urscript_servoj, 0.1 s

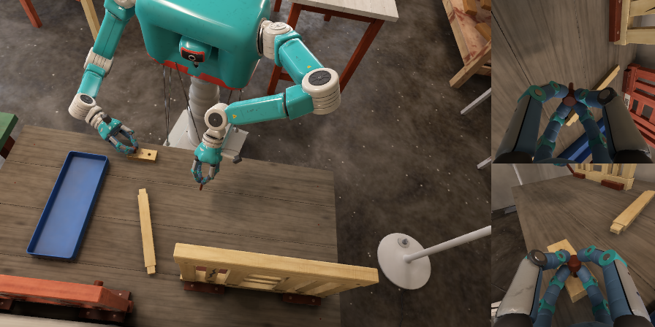R joints 25 23 -17 99 85 -62 85, 478 -70 52, 20 93 -32, 57 -38 -73, 16, tips 0 -14 123, 16 0 123, 0 15 122, -14 0 123. L joints 105 62 -103 118 60 -60 -43, 531 212 131, 57 2 -82, 57 71 41, 10, tips 0 11 122, 17 0 123, 0 -12 122, -8 0 123. Torso joints 333. Base. Camera 928 367 1026, -49 -5 -87, -33 93 14
servoj([0.4306, 0.4031, -0.2923, 1.7282, 1.4767, -1.0887, 1.4908]) # right
rq_move(224) # right
set_thumb([0.000, -0.014, 0.123]) # right
set_index([0.016, 0.000, 0.123]) # right
set_middle([0.000, 0.015, 0.122]) # right
set_ring([-0.014, 0.000, 0.123]) # right
servoj([1.8278, 1.0782, -1.8060, 2.0615, 1.0459, -1.0548, -0.7583]) # left
rq_move(235) # left
set_thumb([0.000, 0.011, 0.122]) # left
set_index([0.017, 0.000, 0.123]) # left
set_middle([0.000, -0.012, 0.122]) # left
set_ring([-0.008, 0.000, 0.123]) # left
set_torso([0.333])
set_base([0.000, 0.000, 0.0000])

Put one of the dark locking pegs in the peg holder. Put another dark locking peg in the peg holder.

servoj([0.4322, 0.4020, -0.2940, 1.7244, 1.4770, -1.0915, 1.4950]) # right
rq_move(218) # right
set_thumb([0.000, -0.016, 0.123]) # right
set_index([0.018, 0.000, 0.123]) # right
set_middle([0.000, 0.017, 0.122]) # right
set_ring([-0.016, 0.000, 0.123]) # right
servoj([1.8283, 1.0784, -1.8058, 2.0608, 1.0470, -1.0546, -0.7595]) # left
rq_move(255) # left
set_thumb([0.001, -0.003, 0.113]) # left
set_index([-0.008, 0.001, 0.107]) # left
set_middle([0.004, 0.011, 0.106]) # left
set_ring([0.004, 0.000, 0.116]) # left
set_base([0.000, 0.000, -0.0007])
